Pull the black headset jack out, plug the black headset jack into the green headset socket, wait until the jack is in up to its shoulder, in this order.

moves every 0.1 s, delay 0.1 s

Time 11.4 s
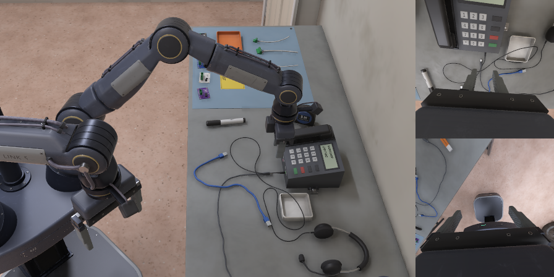C546 R458692372500600500431500427110e379634380 L554741468500600499504499400036e481656480

hold
hold
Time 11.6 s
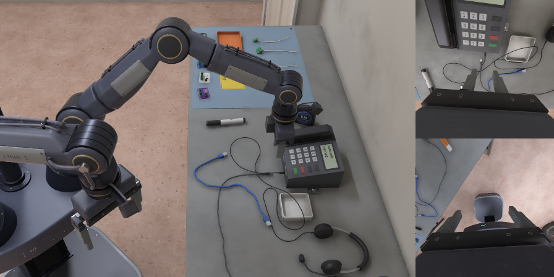C546 R458692372500600500431500427110e379634380 L554741468500600499504499400036e481656480

hold
hold
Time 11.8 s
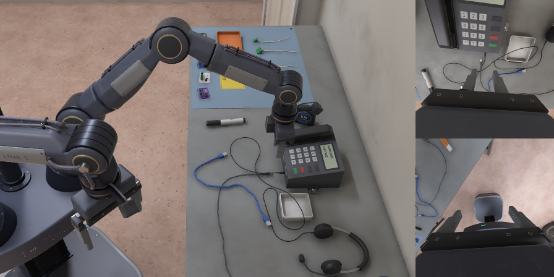C546 R458692372500600500431500427110e379634380 L554741468500600499504499400036e481656480

done
